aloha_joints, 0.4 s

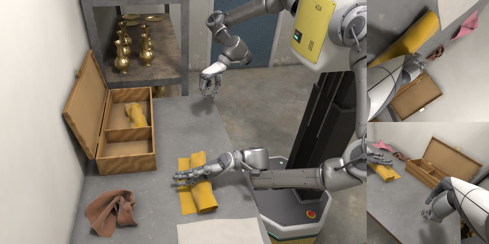R joints 49 45 -86 135 4 -79 97, 481 -30 131, 9 20 -98, 97 21 13, 8, tips 16 33 134, 16 68 136, 7 47 80, -11 43 71. L joints 19 57 -67 91 -72 -56 -45, 613 342 131, 80 -3 60, -60 -3 80, 33, tips 30 -105 101, 29 -155 104, 7 -152 122, -19 -156 105. Torso joints 788. Base. Camera 709 925 742, -9 -78 -61, -99 12 0
[0.336, 0.999, -1.170, 1.593, -1.259, -0.975, -0.781, 0.32, 0.030, -0.105, 0.101, 0.029, -0.155, 0.104, 0.007, -0.152, 0.122, -0.019, -0.156, 0.105, 0.856, 0.778, -1.500, 2.353, 0.073, -1.379, 1.701, 0.08, 0.016, 0.033, 0.134, 0.016, 0.068, 0.136, 0.007, 0.047, 0.080, -0.011, 0.043, 0.071, 0.788, 0.000, 0.000, 0.000]

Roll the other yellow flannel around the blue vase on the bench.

[0.328, 1.045, -1.158, 1.679, -1.199, -0.959, -0.858, 0.31, 0.030, -0.105, 0.101, 0.029, -0.155, 0.104, 0.005, -0.150, 0.124, -0.019, -0.156, 0.105, 0.856, 0.778, -1.501, 2.357, 0.071, -1.382, 1.701, 0.08, 0.016, 0.033, 0.134, 0.016, 0.068, 0.136, 0.007, 0.047, 0.080, -0.011, 0.043, 0.071, 0.788, 0.000, 0.000, 0.000]
